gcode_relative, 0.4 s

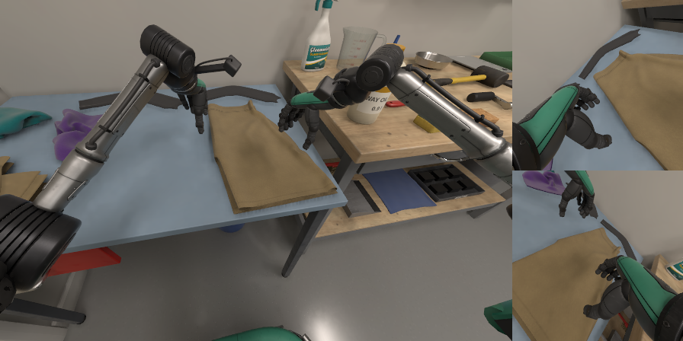R 549 -209 916, -1 8 -100, 91 42 3, 68, tips 15 5 124, 21 88 126, 4 89 125, -13 89 122, -27 90 109. L 659 18 913, 2 0 -100, -100 9 -2, 68, tips 15 -5 124, 21 -88 125, 4 -88 126, -12 -89 121, -27 -89 109. Base. Head -12 35. Camera 180 -19 1214, 66 -17 -73, -20 -98 4

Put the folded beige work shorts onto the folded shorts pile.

T1 G91 G1 X38.1 Y-16.7 Z-19.1 A0.9 B0.4 C-4.6 S68.3
T2 G91 G1 X-14.0 Y-22.2 Z-18.3 A-0.3 B0.0 C4.8 S67.9
